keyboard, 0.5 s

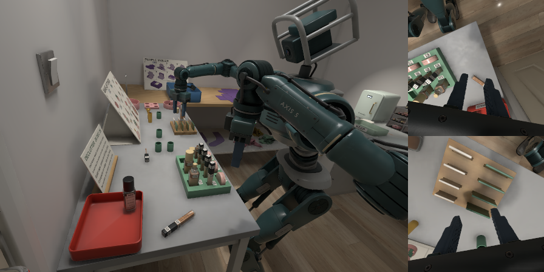R -96 393 1085, 0 100 0, 82 0 -57, 50. L 115 271 451, 0 100 1, -31 0 -95, 28. Base. Camera 1305, 5 43 90, 99 -11 0

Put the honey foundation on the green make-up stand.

R> d5 r20 w114 e26
